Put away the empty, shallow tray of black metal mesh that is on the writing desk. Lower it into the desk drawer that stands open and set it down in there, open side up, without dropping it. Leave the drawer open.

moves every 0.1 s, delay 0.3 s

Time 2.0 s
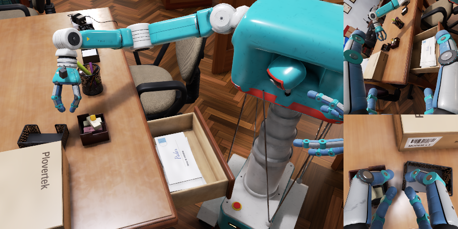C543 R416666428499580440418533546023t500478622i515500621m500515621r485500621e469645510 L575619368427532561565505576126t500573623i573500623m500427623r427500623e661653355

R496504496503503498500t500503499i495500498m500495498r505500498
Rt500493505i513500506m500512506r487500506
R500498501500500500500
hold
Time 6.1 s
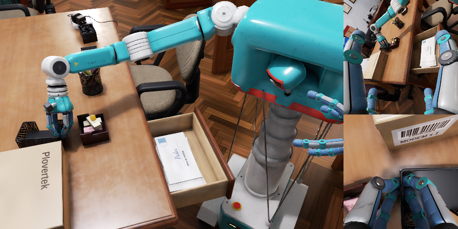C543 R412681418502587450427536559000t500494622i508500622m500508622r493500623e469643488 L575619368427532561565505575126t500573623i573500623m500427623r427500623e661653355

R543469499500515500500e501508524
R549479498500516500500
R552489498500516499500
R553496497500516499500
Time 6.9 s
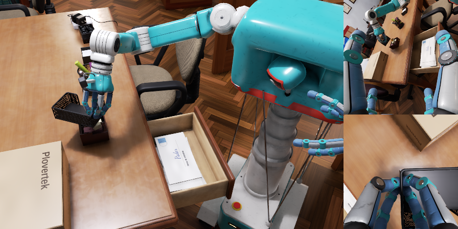C543 R445660418481587454458535584000t500494622i507500622m500508622r493500623e469647505 L575619368427532561565505575126t500573623i573500623m500427623r427500623e661653355

R553502497500517499500e496490484
R553504497500517499500e494482479
R552506498500516499500e496482472
R552512498500516499500e499487465
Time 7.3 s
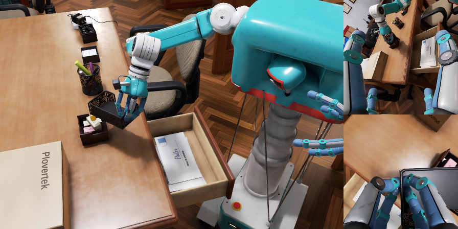C543 R469662417470586460480536591000t500494622i507500622m500508622r493500623e470651502 L575619368427532561565505575126t500573623i573500623m500427623r427500623e661653355

R549518498500517499500e503492460
R543526498500517499500e507497461
R537534498500517499500e510501464
R530541499501515499500e510502470
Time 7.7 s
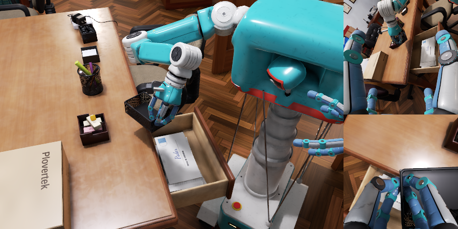C543 R491666417461586468503536593000t500494622i507500622m500508622r493500623e469644490 L575619368427532561565505575126t500573623i573500623m500427623r427500623e661653355

R522545499501512499500e509502477
R514545500500507500500e506502485
R509543501500503500500t500527477m500463460r539500457e504501491
R505533501e502498494
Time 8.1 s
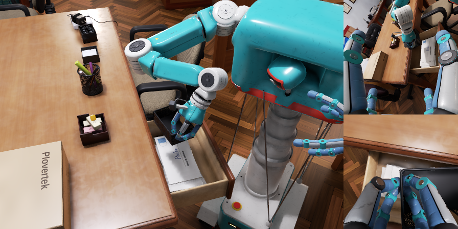C543 R506683417455587479525535590000t500494622i507500622m500508622r493500623e473644474 L575619368427532561565505576126t500573623i573500623m500427623r427500623e661653355

R502521501e501499497
R501510500e500501499
hold
R500499501
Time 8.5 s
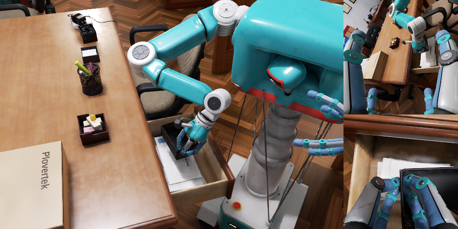C543 R509701417454586481529536589000t500494622i507500622m500508622r493500623e475644469 L575619368427532561565505575126t500573623i573500623m500427623r427500623e661653355

R500498501
hold
hold
hold
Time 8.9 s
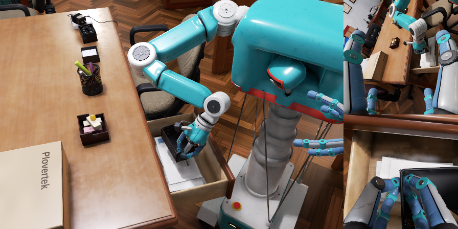C543 R509702417454587481529535589000t500494622i507500622m500508622r493500623e475644469 L575619368427532561565505575126t500573623i573500623m500427623r427500623e661653355

R501497501
hold
hold
R500499501
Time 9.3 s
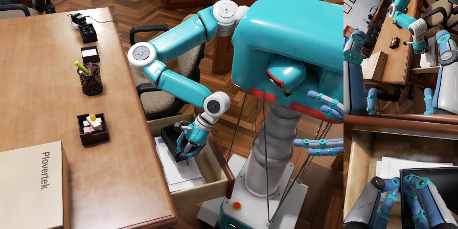C543 R509702417454587481529535589000t500494622i507500622m500508622r493500623e475644469 L575619368427532561565505575126t500573623i573500623m500427623r427500623e661653355

R500505500500501500500
R499514500500503500500
R498523500500504500500
R498529501501504500500
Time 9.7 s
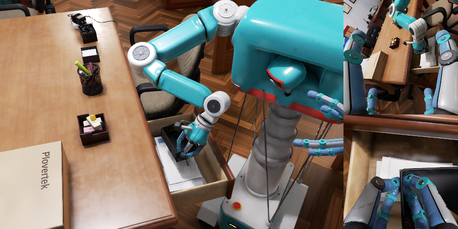C543 R509702417454587481529536589000t500494622i507500622m500508622r493500623e475644469 L575619368427532561565505575126t500573623i573500623m500427623r427500623e661653355

R499525501
R500518501
R501513501t500526478
R501509501
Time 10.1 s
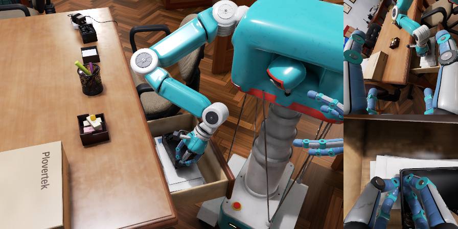C543 R509713417453587484534535587000t500494622i507500622m500508622r493500623e477650469 L575619368427532561565505575126t500573623i573500623m500427623r427500623e661653355

R500505501
R500503500
hold
hold
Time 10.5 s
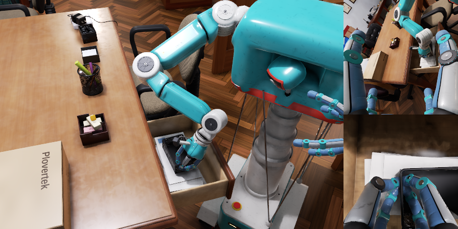C543 R509719417453587484534535587001t500494622i507500622m500508622r493500623e479654470 L575619368427532561565505575126t500573623i573500623m500427623r427500623e661653355

hold
R500499501t500515491i477500484m499477483r525500482
Rt500499500i499500500m500499500r501500500
Rt500499500i501500500m500501500r499500500
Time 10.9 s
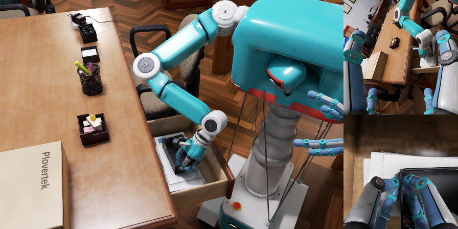C543 R509720417453587484534534587001t500494622i507500622m500508622r493500623e479654469 L575619368427532561565505575126t500573623i573500623m500427623r427500623e661653355

Rt500498500i502500500m500503500r497500500
Rt500497499i503500499m500503499r497500499
Rt500492499i508500499m500508499r491500499
Rt500488500i511500500m500511500r488500500
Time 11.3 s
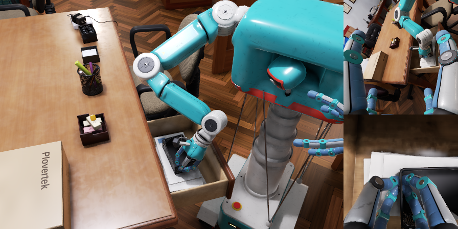C543 R509720417453587484534535587005t500491623i509500623m500510623r491500624e479654470 L575619368427532561565505575126t500573623i573500623m500427623r427500623e661653355

Rm500509501
Rt500496501i505500501m500505501r495500501
Rm500501501
R501496500
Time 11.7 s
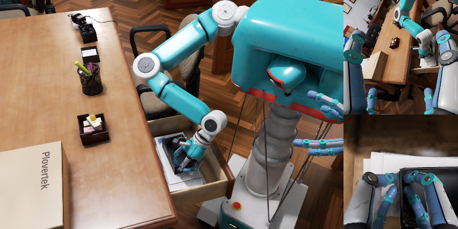C543 R508720417453587484534535587025t500480622i519500622m500519622r481500623e479654470 L575619368427532561565505575126t500573623i573500623m500427623r427500623e661653355

R501492500
R501484501
R501475501
R503467501500498500500
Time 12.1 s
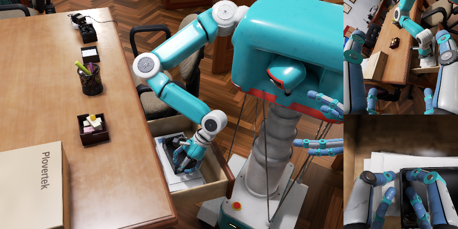C543 R509719417453587484534535587027t500480623i520500623m500520623r480500623e479654470 L575619368427532561565505575126t500573623i573500623m500427623r427500623e661653355

R504459502500492500500
R504454503499488500500e489469502
R504452504500486500500
R504458504500487500500
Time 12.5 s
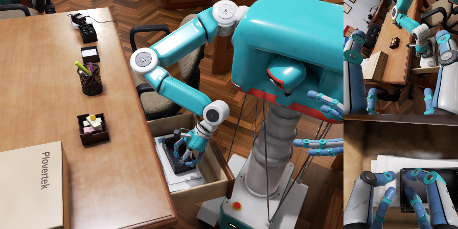C543 R509707417454587482531535588026t500480623i520500623m500520623r480500623e477649469 L575619368427532561565505575126t500573623i573500623m500427623r427500623e661653355

R503468504500490500500
R502480502500495500500 L500499501
R501491501500498500500
hold
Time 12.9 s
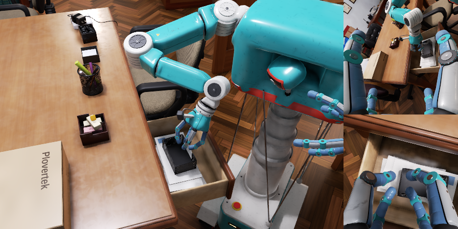C543 R511689418458587473514535593026t500480623i520500623m500520623r480500623e472636471 L575619368427532561565505575126t500573623i573500623m500427623r427500623e661653356

hold
hold
hold
hold
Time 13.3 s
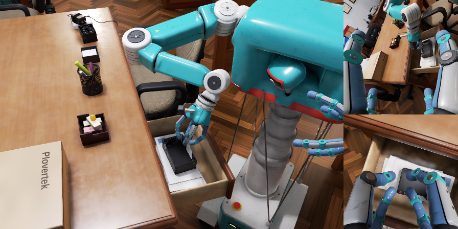C543 R511686419459587472510535593026t500480623i520500623m500520623r480500623e471633472 L575619368427532561565505575126t500573623i573500623m500427623r427500623e661653356

R500500500
hold
hold
hold
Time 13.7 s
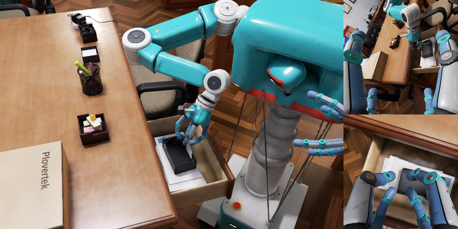C543 R511686419459587472511535593026t500480623i520500623m500520623r480500623e471633472 L575619368427532561565505575126t500573623i573500623m500427623r427500623e661653356

hold
hold
hold
hold
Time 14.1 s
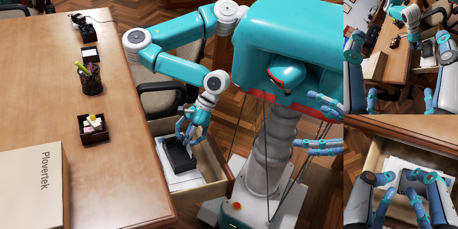C543 R511686418459587472511535593026t500480623i520500623m500520623r480500623e471633472 L575619368427532561565505575126t500573623i573500623m500427623r427500623e661653356

hold
hold
hold
hold
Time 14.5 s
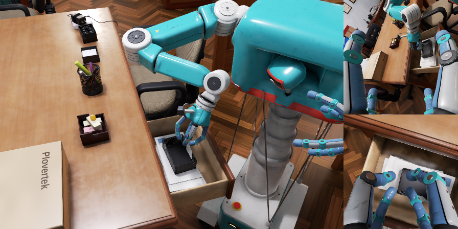C543 R511686418459587472511535593026t500480623i520500623m500520623r480500623e471633472 L575619368427532561565505575126t500573623i573500623m500427623r427500623e661653356

hold
hold
hold
hold
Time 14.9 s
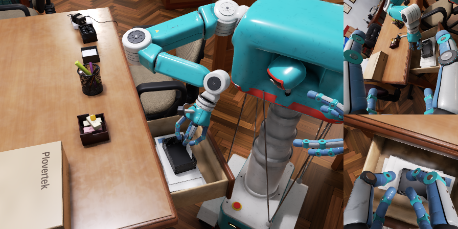C543 R511686418459587472511535593026t500480623i520500623m500520623r480500623e471633472 L575619368427532561565505575126t500573623i573500623m500427623r427500623e661653356

done
